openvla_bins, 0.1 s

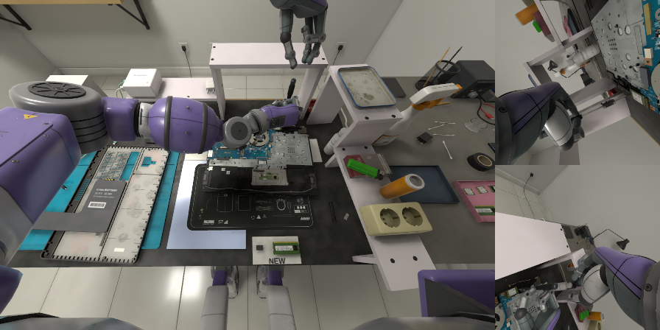R 121 -241 375, 21 75 63, 90 -40 18, 21, tips 15 29 125, 23 64 125, 6 65 125, -10 40 66. L 125 -194 502, 29 -78 56, -96 -23 17, 0, tips 18 -37 105, 19 -54 108, 7 -45 63, -10 -43 56. Base. Head 0 63. Camera 500, 0 -45 -89

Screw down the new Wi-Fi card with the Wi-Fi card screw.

128 128 128 128 128 128 55 128 128 128 128 128 128 128 128 128 128 128 128 128 128 129 128 128 128 1 128 128 128 128 128 128 128 128 128 128 128 128 128 128 128 128 128
